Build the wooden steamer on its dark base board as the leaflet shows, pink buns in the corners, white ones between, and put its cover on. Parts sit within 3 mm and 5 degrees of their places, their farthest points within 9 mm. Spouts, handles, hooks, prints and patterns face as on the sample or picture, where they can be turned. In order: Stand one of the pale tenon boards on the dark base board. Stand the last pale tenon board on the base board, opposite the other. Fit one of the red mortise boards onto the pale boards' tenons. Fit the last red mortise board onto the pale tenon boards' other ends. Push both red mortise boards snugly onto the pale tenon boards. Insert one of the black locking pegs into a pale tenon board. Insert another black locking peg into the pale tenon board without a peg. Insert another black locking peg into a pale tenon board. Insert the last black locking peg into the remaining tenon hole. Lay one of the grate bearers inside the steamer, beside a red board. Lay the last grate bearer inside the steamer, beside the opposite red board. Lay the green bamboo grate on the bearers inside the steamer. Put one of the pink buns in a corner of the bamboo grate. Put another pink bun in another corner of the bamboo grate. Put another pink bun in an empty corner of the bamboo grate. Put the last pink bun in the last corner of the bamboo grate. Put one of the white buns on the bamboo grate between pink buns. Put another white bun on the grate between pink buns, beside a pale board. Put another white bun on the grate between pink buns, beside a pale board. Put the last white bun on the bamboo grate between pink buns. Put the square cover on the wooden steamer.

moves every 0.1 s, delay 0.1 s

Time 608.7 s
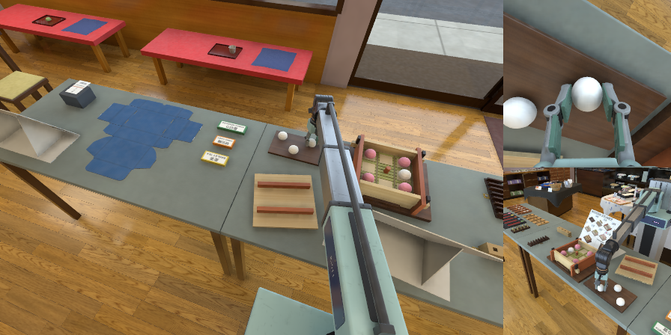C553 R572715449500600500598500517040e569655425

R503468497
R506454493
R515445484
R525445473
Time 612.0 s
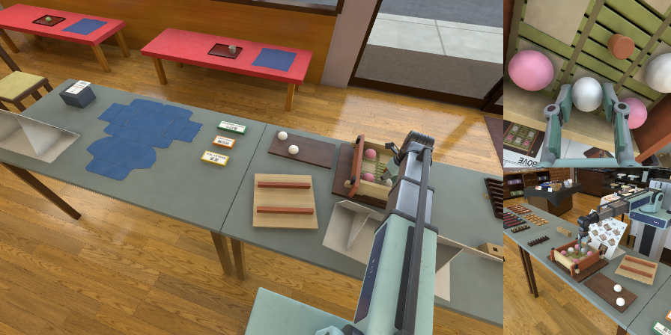C553 R636704383500600500598500517040e623644362

hold
R500500500500500500512
hold
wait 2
R500497500
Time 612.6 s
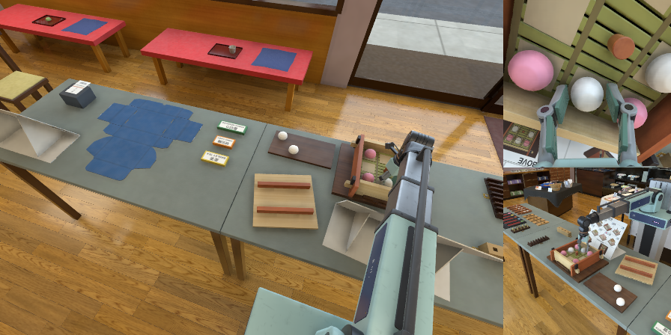C553 R636704383500600500598500517052e623644362

R500490500
R498481501
R495472503
R483469510
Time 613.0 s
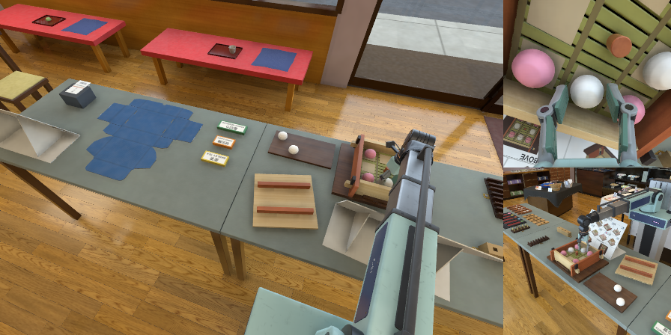C553 R635701383500600500598500517052e622642362

R467471521
R450479531
R439487539
R432494543
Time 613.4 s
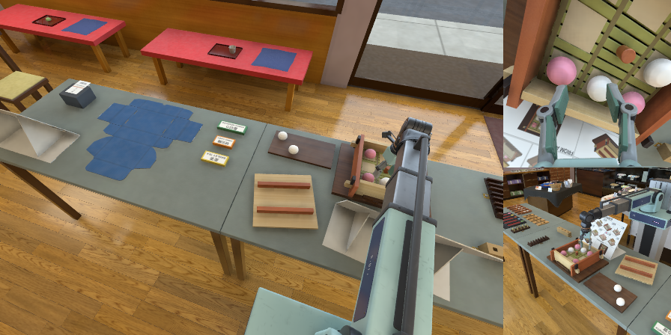C553 R627692389501600500598499517052e615634366

R430497545
R428499546500500501508
R428500546
R428500546
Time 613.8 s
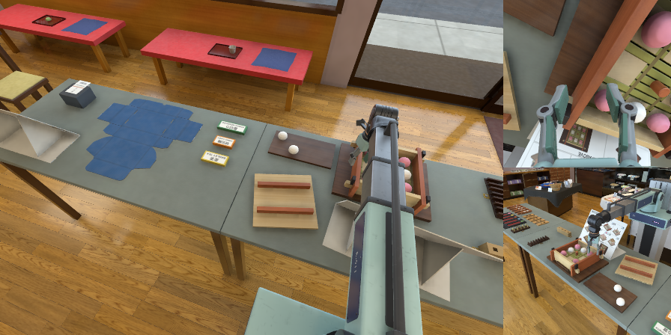C553 R605691403501600500598499517052e596632379

R428500546
R428500545
R428501545
R429505545
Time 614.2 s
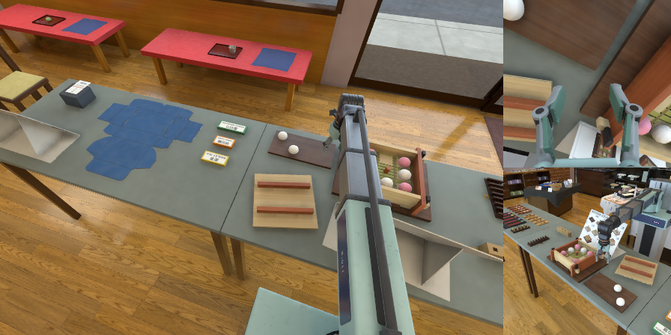C553 R581691418500600500598500517060e577632393

R430510545
R437520540
R448531533
R464536523
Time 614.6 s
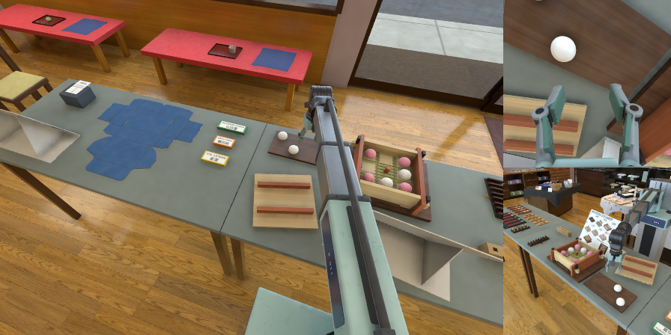C553 R559693432500600500598500517060e557635407

R479533513
R490523506
hold
hold
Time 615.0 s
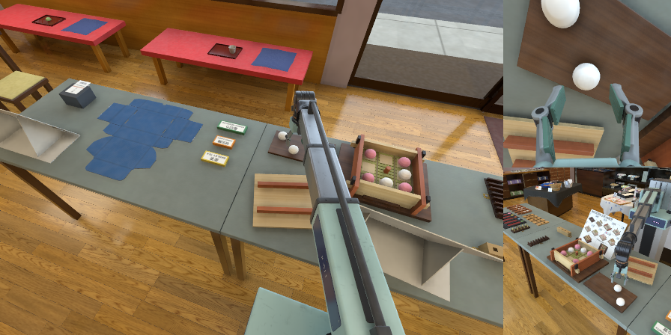C553 R549704438500600500598500517060e549644413

R500501500
hold
hold
R501505500
R501511500
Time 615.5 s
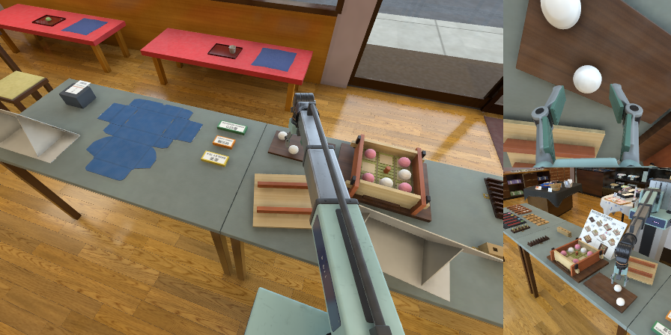C553 R549705438500600500598500517060e549645413

R501521500
R501527501
R500526500
R500520500
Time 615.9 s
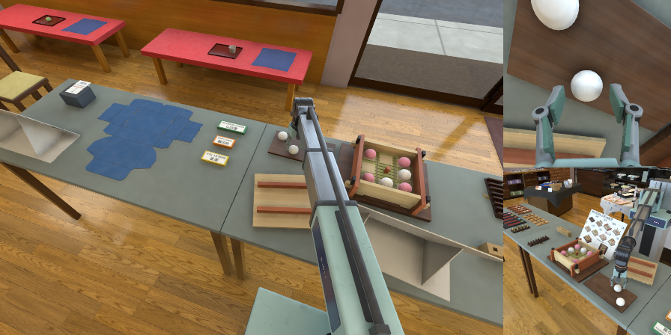C553 R549712438500600500598500517060e549650413

R500512500
hold
hold
hold
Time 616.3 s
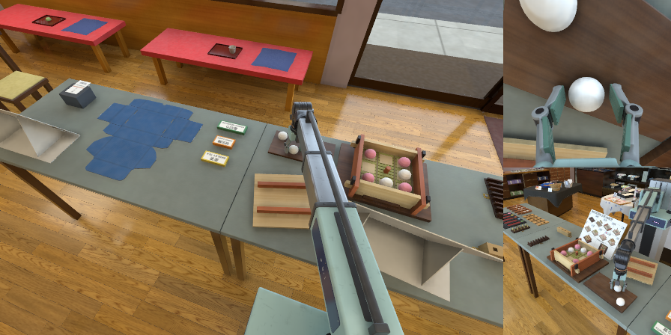C553 R549716438500600500598500517060e549654413

R500500500500500500479
hold
hold
hold
hold
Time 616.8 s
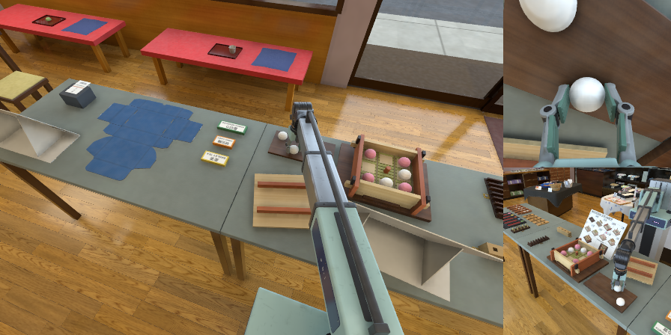C553 R549716438500600500598500517045e549654413

hold
hold
hold
R500494500500500500497
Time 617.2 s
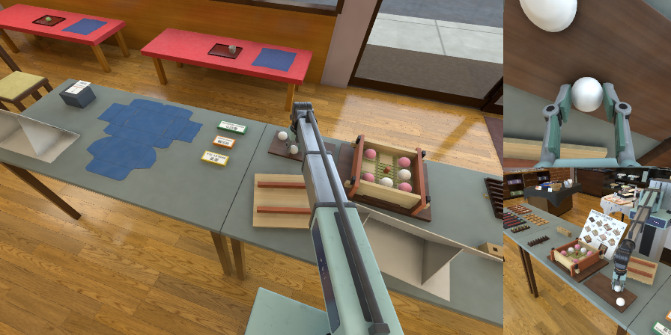C553 R549716438500600500598500517041e549654414

R500486500
R503470499
R508456498
R520447495
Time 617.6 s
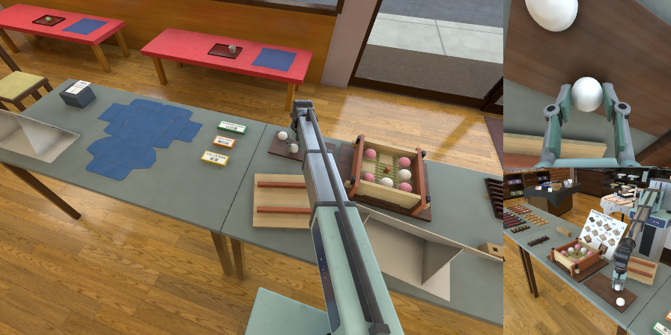C553 R550712438500600500598500517040e549651413

R532445492
R548453489
R561464486
R572478484
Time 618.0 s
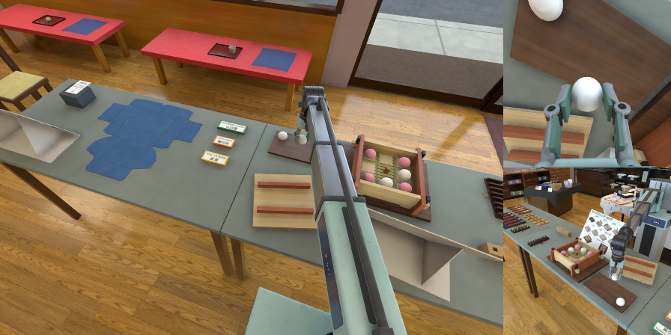C553 R558695436500600500598500517040e557636411

R577488483
R579495482
R580498482
R581500481
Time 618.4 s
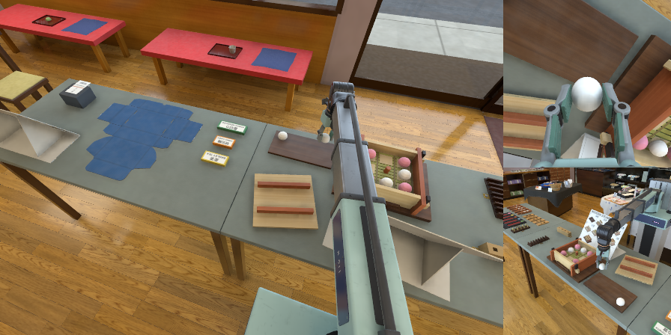C553 R582689431500600500598500517040e578631406

R581500481
R581500481
R581500482
R581501482
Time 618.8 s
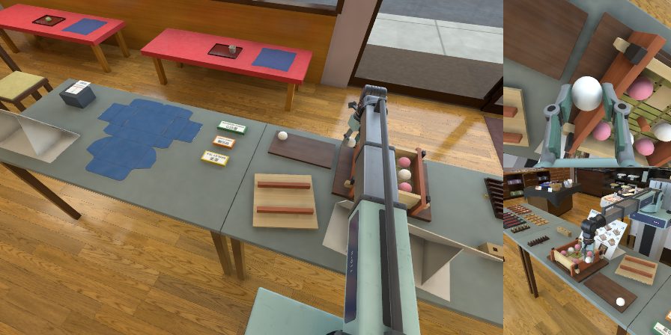C553 R612689424500600500598500517040e607631400

R579501482
R573503483
R564504485
R547506489
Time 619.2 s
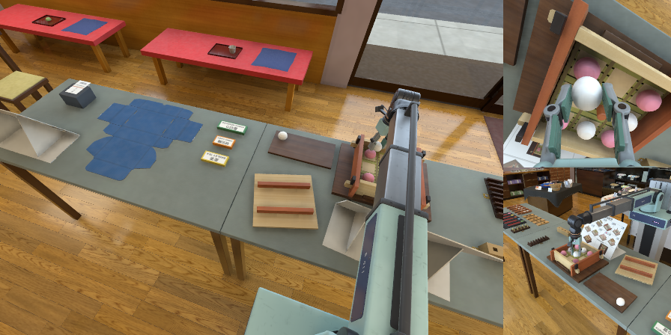C553 R637690418499600500598500517040e628632395

R532506493
R517505496
hold
hold
